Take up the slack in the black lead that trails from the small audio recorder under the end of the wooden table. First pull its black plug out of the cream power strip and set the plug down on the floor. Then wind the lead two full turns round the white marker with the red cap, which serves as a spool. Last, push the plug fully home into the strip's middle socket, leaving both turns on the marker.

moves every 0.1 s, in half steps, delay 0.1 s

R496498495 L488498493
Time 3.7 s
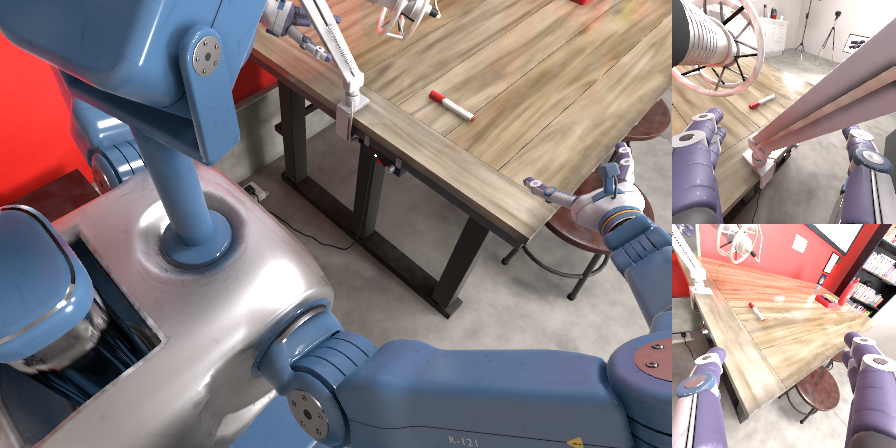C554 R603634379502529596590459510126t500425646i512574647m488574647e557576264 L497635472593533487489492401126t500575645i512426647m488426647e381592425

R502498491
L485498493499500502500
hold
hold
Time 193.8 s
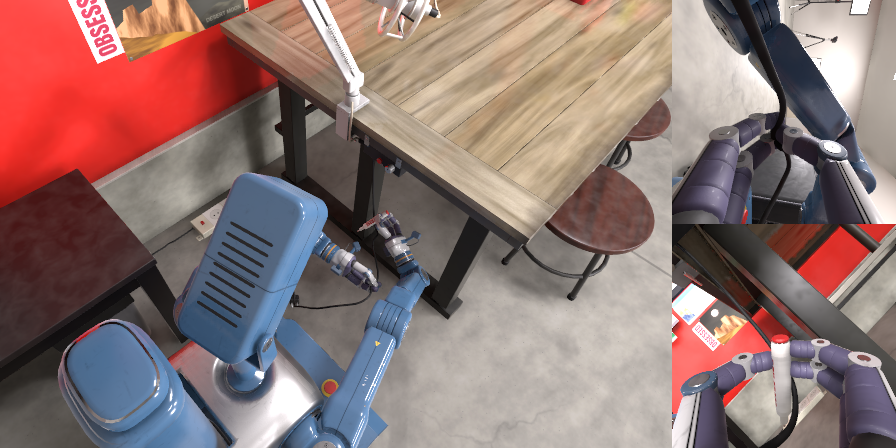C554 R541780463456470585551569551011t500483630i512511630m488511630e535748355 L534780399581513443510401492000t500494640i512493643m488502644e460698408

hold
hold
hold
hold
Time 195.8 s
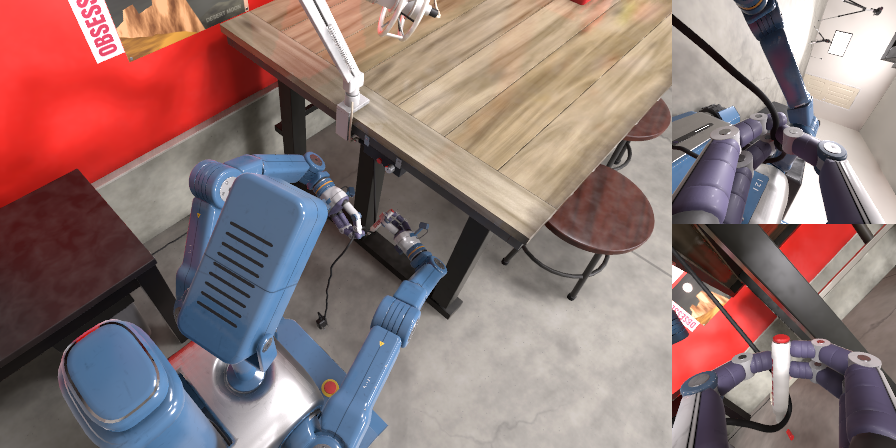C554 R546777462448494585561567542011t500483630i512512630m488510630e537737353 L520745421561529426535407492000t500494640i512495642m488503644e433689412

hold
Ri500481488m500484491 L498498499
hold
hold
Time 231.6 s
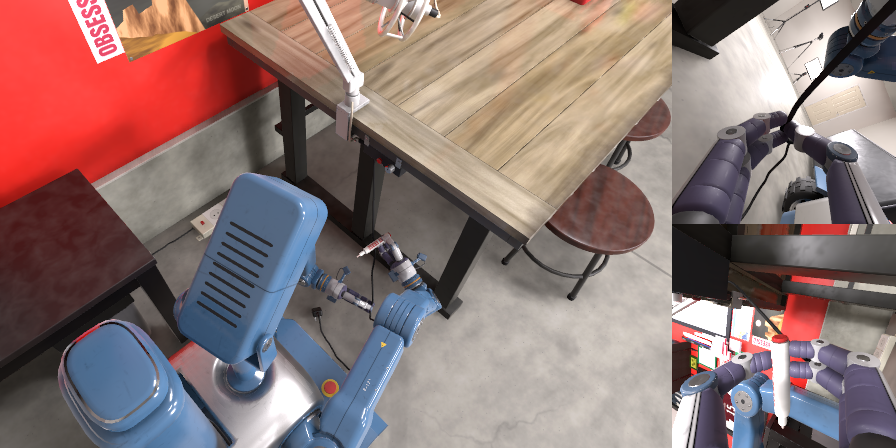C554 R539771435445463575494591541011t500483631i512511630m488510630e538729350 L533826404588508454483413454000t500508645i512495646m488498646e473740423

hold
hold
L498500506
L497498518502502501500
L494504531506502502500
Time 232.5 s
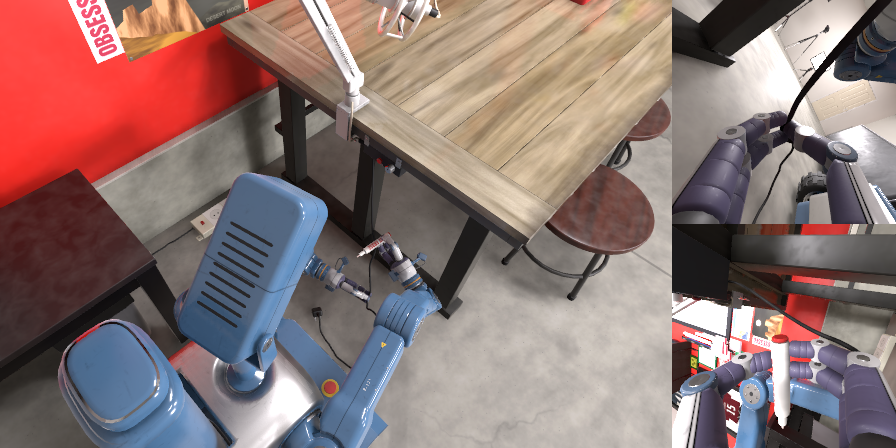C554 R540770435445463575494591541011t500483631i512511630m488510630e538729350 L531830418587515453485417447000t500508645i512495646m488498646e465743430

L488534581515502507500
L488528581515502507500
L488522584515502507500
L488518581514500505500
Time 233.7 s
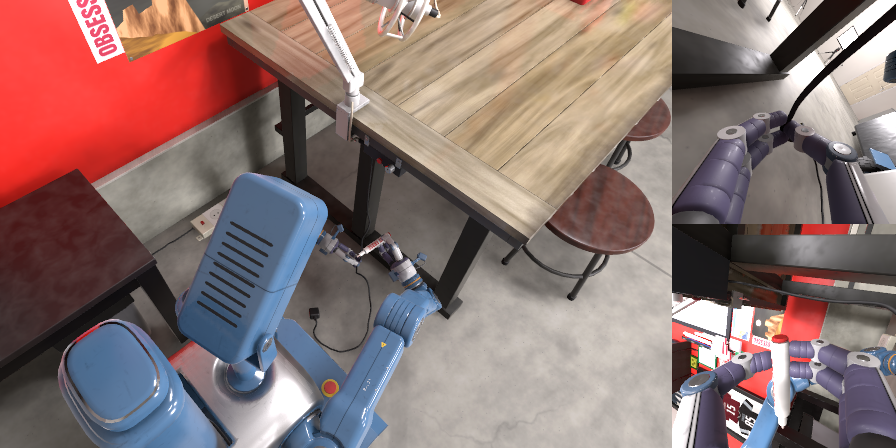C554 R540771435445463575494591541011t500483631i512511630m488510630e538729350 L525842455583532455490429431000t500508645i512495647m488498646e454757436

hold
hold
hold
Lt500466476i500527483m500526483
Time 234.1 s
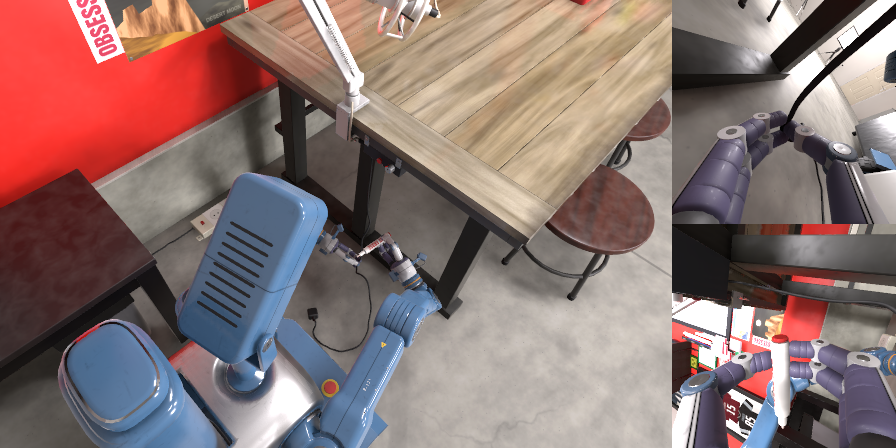C554 R540771435445463575494591541011t500483631i512511630m488510630e538729350 L525841455583532455490429431000t500508645i512495647m488498646e454757436

Lt500484489i500509493m500507493
Lt500511499i500485500m500482500
Lt500524500i500474500m500472500
Lt500528502i500471501m500468501
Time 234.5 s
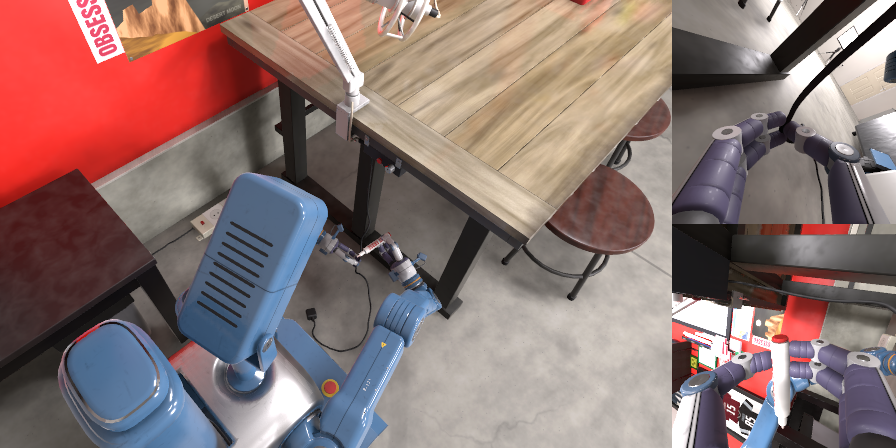C554 R540771435445463575494591541011t500483631i512511630m488510630e538729350 L525841455583532455490429431000t500509643i512492645m488493645e454757436

Lt500521502i500474501m500473500
Lt500507501i500481500m500481499
Lt500499500i500489500m500492499
Lt500498500i500502500m500504500
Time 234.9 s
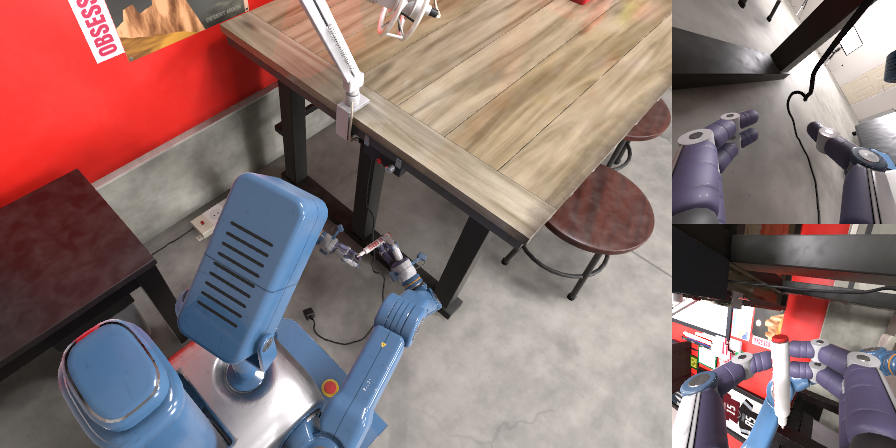C554 R540771435445463575494591541011t500483631i512511630m488510630e538729350 L525842455583532455490429431055t500534646i512462646m488461646e454757436

Li500507501m500508501
Li500508501m500508501
hold
L497496500
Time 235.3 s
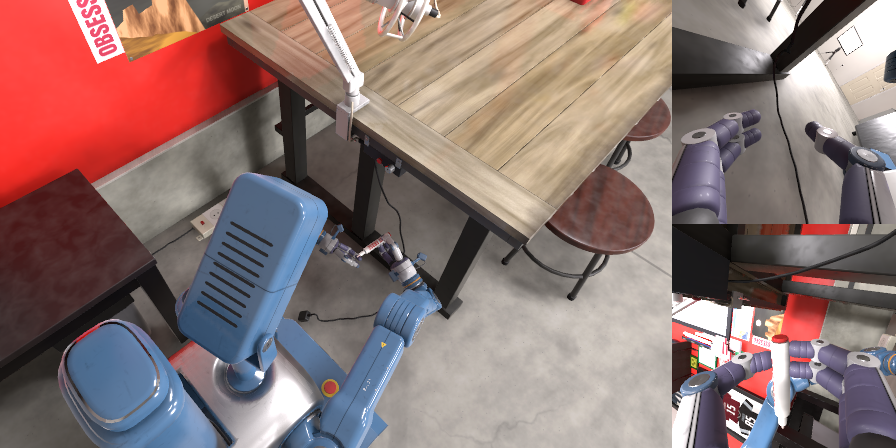C554 R540771435445463575494591541011t500483631i512511630m488510630e538729350 L525842455583532455490429431048t500532646i512467647m488468647e454757436

L492494501
L484492505
L477488510
L468484516
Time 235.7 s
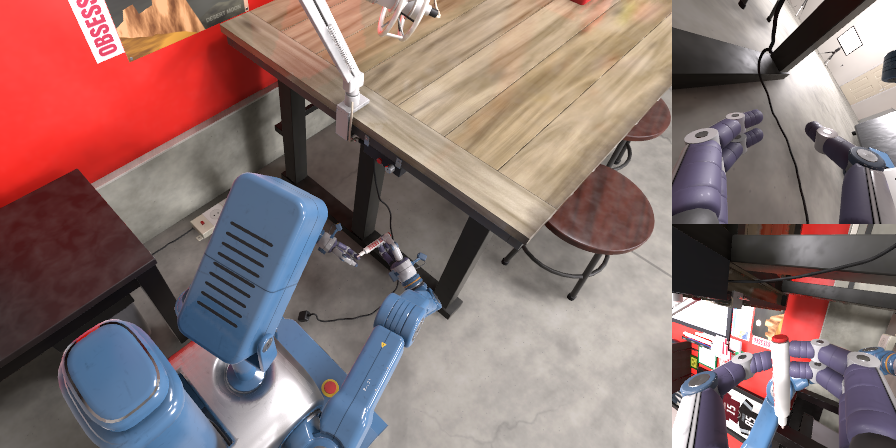C554 R540771435445463575494591541011t500483631i512511630m488510630e538729350 L523841456583532455490429431046t500532646i512469647m488469647e453757437

L458478518
L451474518
L447470512
L447468510
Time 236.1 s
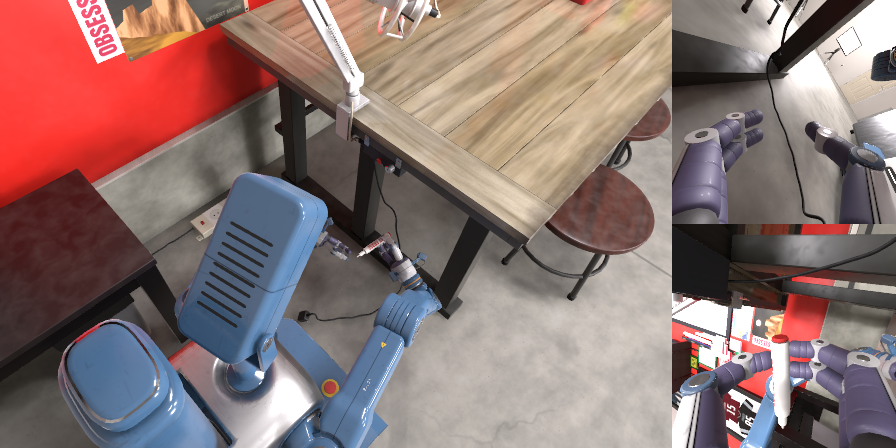C554 R540771435445463575494591541011t500483631i512511630m488510630e538729350 L514837460583532455490429431046t500532646i512469647m488469647e447753439

L451470505
L455474506
L461476505
L469480504
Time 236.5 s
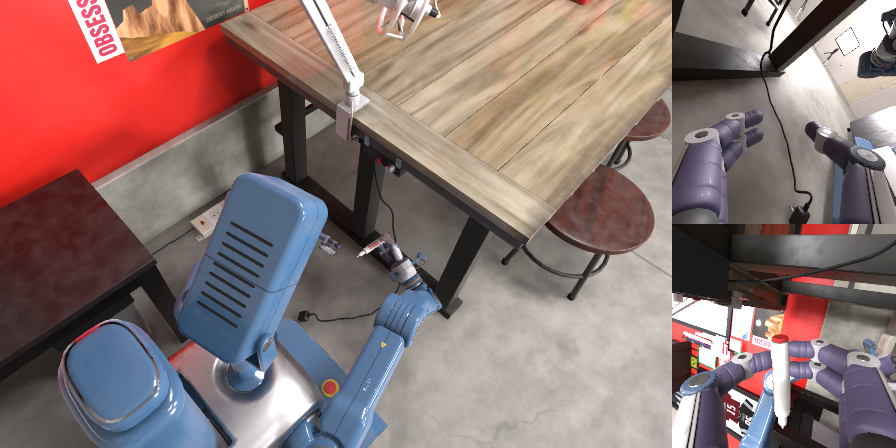C554 R540771435445463575494591541011t500483631i512511630m488510630e538729350 L504831461583532455490429430046t500532646i512469647m488469647e438746442

L477484500
L486490499
L493494499
hold
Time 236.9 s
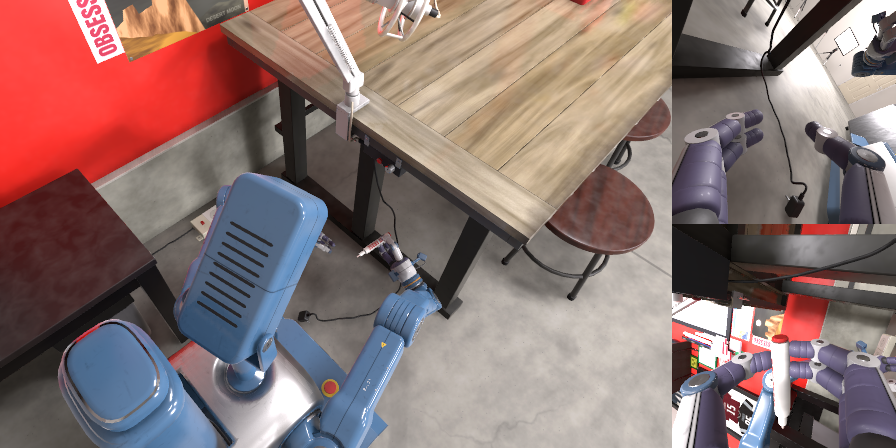C554 R540771435445463575494591541011t500483631i512511630m488510630e538729350 L500829462583532455490429431046t500532646i512469647m488469647e433743443

hold
hold
hold
hold
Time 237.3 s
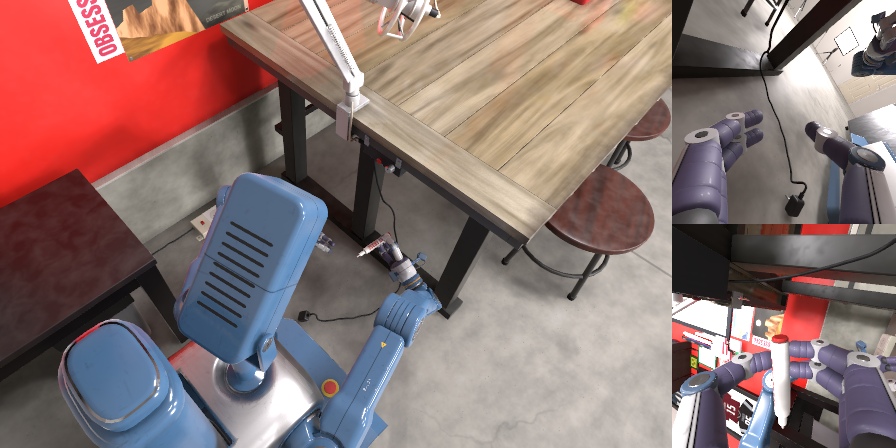C554 R540771435445463575494591541011t500483631i512511630m488510630e538729350 L500829462583532455490429431046t500532646i512469647m488469647e433743443

hold
hold
hold
hold
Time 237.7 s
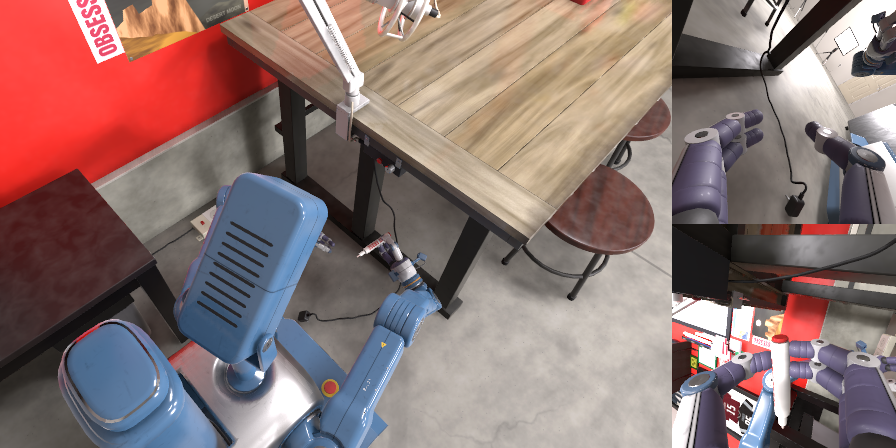C554 R540771435445463575494591541011t500483631i512511630m488510630e538729350 L500829462583532455490429431046t500532646i512469647m488469647e433743443

Lt500504501i500496501m500496501
Lt500517504i500483503m500483503
Lt500531503i500472503m500473503
Lt500535499i500464499m500464499
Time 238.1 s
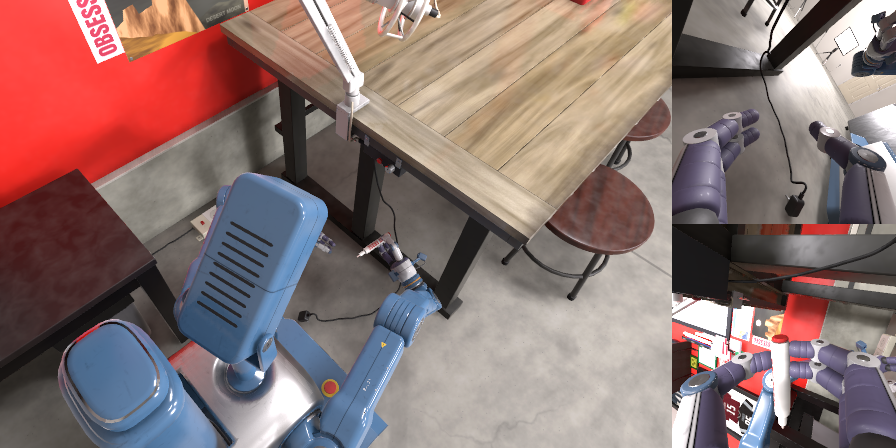C554 R540771435445463575494591541011t500483631i512511630m488510630e538729350 L500829462583532455490429431064t500542648i512460649m488460649e433743443

Lt500525497i500471497m500472497
Lt500516496m500482496
Lm500492498
hold
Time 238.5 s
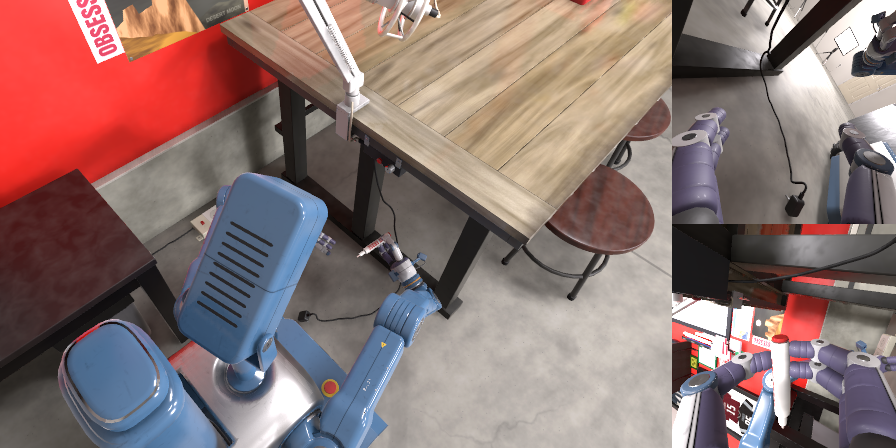C554 R540771435445463575494591541011t500483631i512511630m488510630e538729350 L500829462583532455490429431126t500573646i512427647m488428647e433743443

hold
L496500499498494503500t500496500i500504499m500505500
L492502501494488505500t500487500i500512499m500512500
L489504501491482508500m500512500
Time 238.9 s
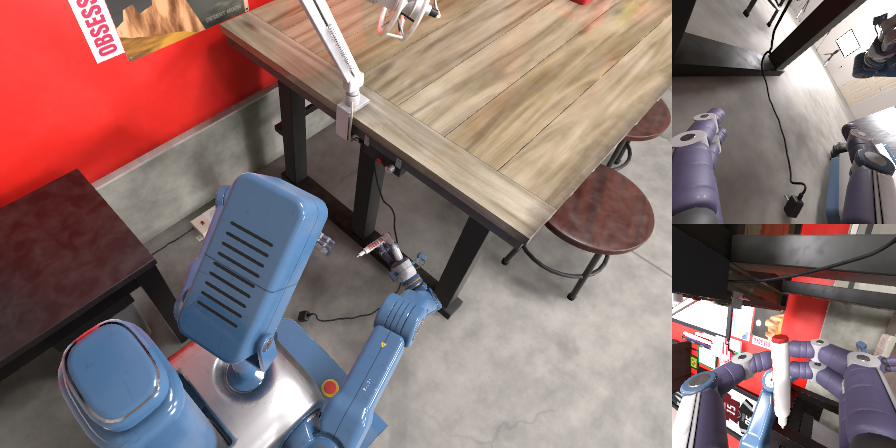C554 R540771435445463575494591541011t500483631i512511630m488510630e538729350 L500829462584533458494427432122t500570646i512432647m488431647e432743443

L487508500489478511500t500490500i500511500m500511500
L486508499486474515500t500493500i500512500m500511500
L484510498483472515500t500494500i500513500m500511500
L486508499483470515500t500495500i500512500m500511500
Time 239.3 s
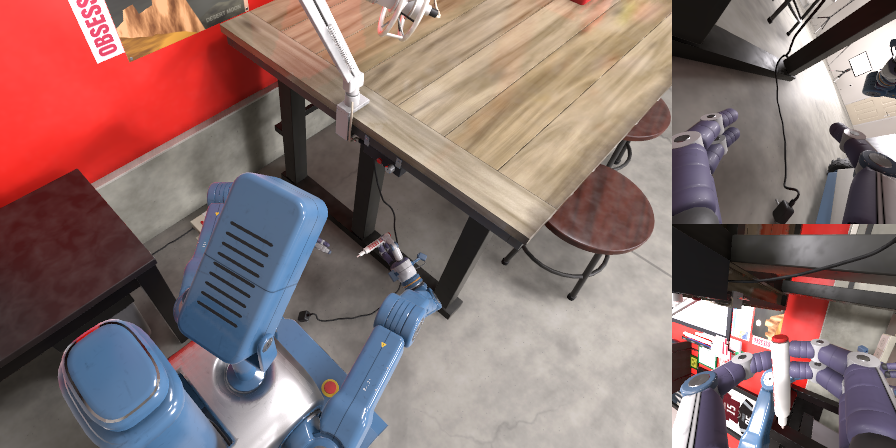C554 R540771435445463575494591541011t500483631i512511630m488510630e538729350 L497831462587537468511422439098t500559646i512444647m488444647e427740443

L487510500485470516500t500494500i500512497m500511499
L487508500485470516500t500493500i500512492m500512494
L486506502485470516500t500492499i500513487m500512489
L487506500485470516500t500491499i500512487m500513485
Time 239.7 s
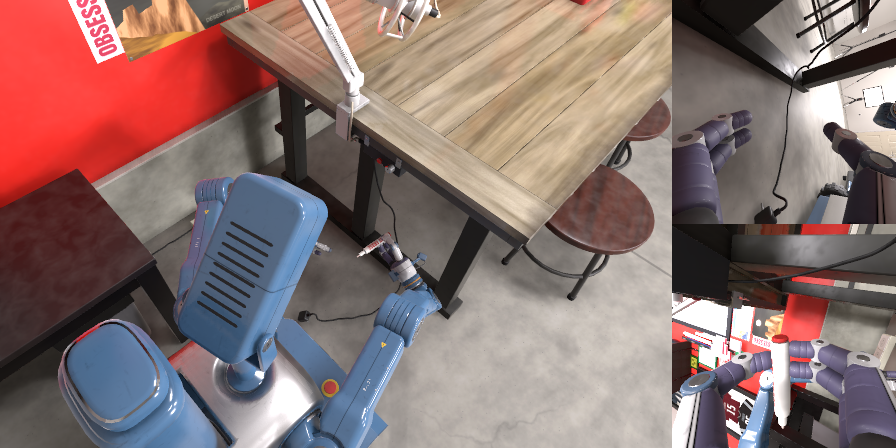C554 R540771435445463575494591541011t500483631i512511630m488510630e538729350 L495834463588544483532417454076t500552646i512460642m488458644e420736442

L487506500484470518500t500491495i500511491m500511489
L486506499482472517500t500491492i500510496m500511494
L484506501482472517500t500490489i500502499m500505498
L484508501484472518500t500488488i500504500m500506500
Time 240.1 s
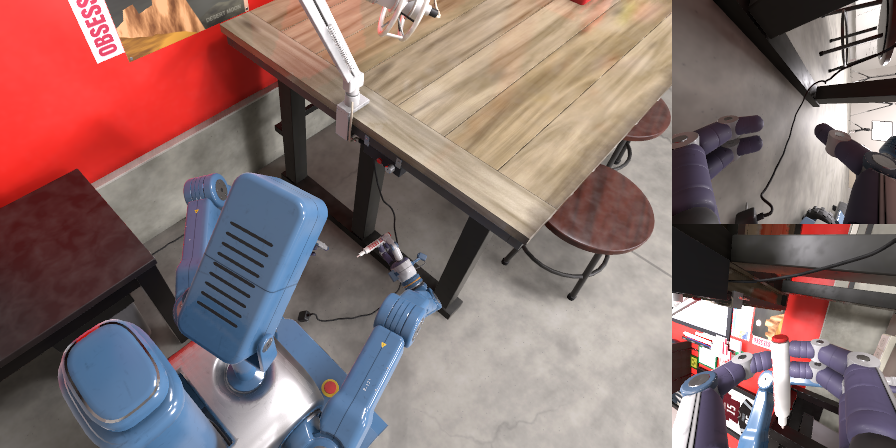C554 R540771435445463575494591541011t500483631i512511630m488510630e538729350 L492836463584554497552418476048t500539638i512474631m488473631e412732441

L484508501484472518500t500490492m500503500
L483508502484472518500t500492495
L480506502482472519500t500494499
L479508501482472517500t500504503i500503499m500503499
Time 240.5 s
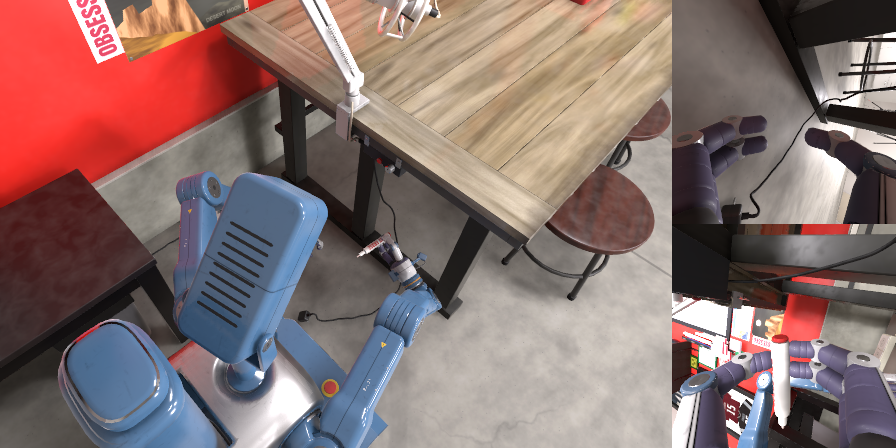C554 R540771435445463575494591541011t500483631i512511630m488510630e538729350 L489839464577563505564423495035t500528630i512476631m488476631e410730440

L480508502483474515500t500497500i500501500m500501500
L482506504486478515500
L484502501490484513500i500499500m500499500
L491500498495490506500
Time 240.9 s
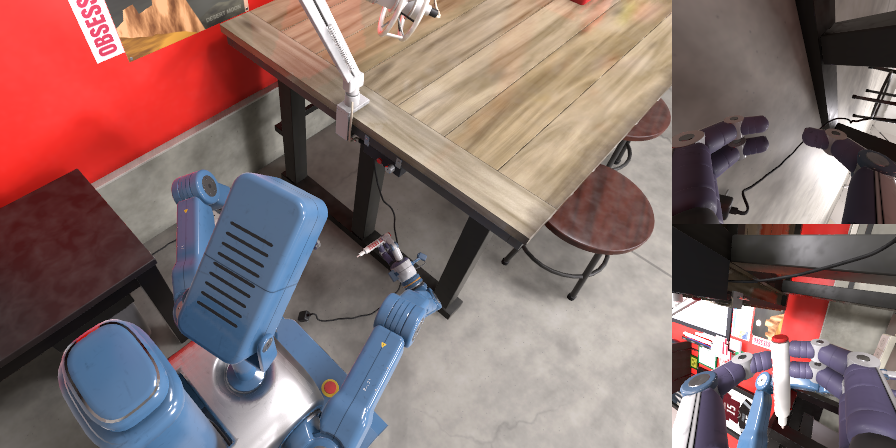C554 R540771435445463575494591541011t500483631i512511630m488510630e538729350 L485841465568572510571431516032t500526630i512477631m488477631e408728439

L496498499
L498498499500500500500
hold
hold
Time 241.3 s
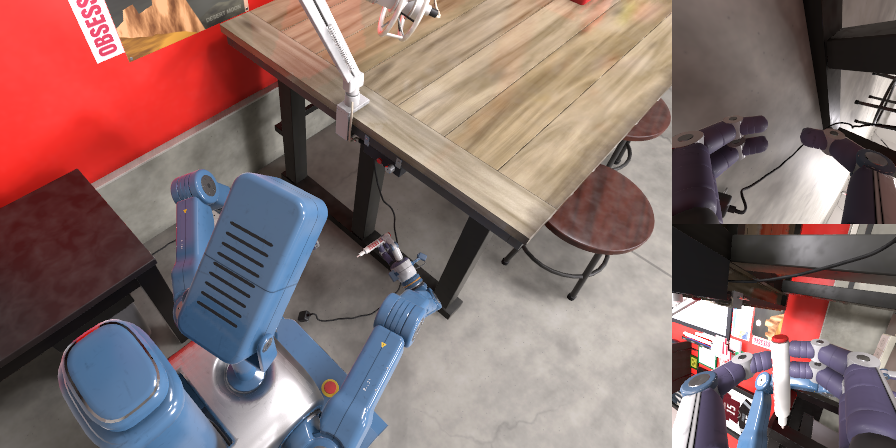C554 R540771435445463575494591541011t500483631i512511630m488510630e538729350 L484841465567574511571433519031t500525630i512476631m488477631e407727439

hold
L490502503498494503500
L474512510493484512500
L452524516484468523500
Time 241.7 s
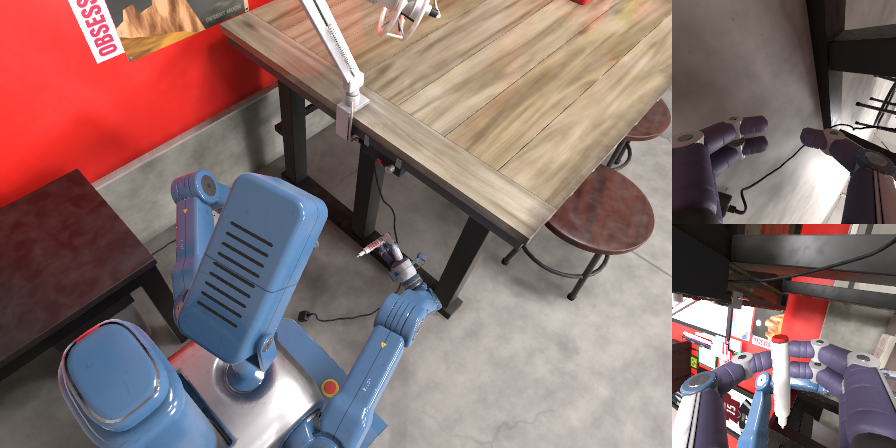C554 R540771435445463575494591541011t500483631i512511630m488510630e538729350 L483842465565575512572434522031t500525630i512476631m488477631e407728439

L429534516476452534500
L407536512470440542500
L393532501468432548500
L393524485468432548500
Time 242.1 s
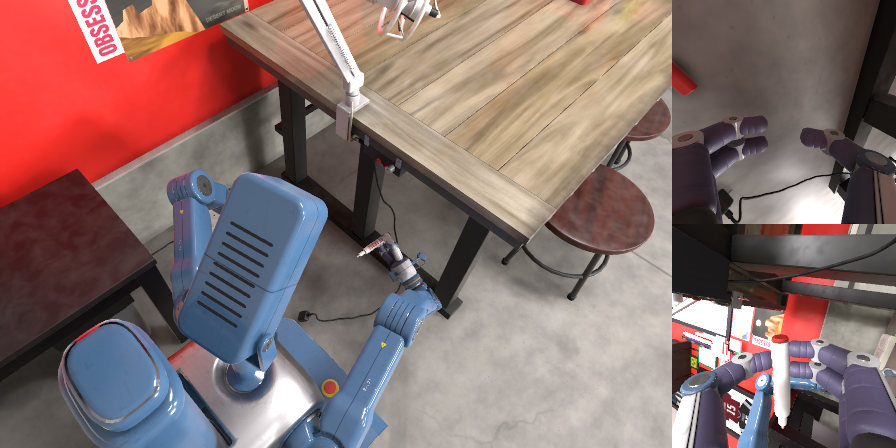C554 R540771435445463575494591541011t500483631i512511630m488510630e538729350 L466849469539591514571461559031t500525630i512476631m488477631e405728439

L397514476469434547500
L415504469472444539500
L438498469480460530500
L462496478488478519500
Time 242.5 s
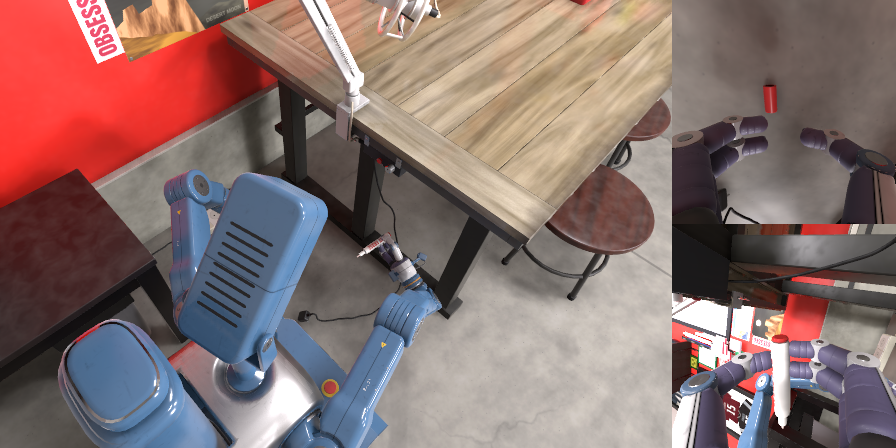C554 R540771435445463575494591541011t500483631i512511630m488510630e538729350 L446853464504600502542497591031t500525630i512476631m488476631e403727438

L481496488495490509500
hold
hold
L495504496
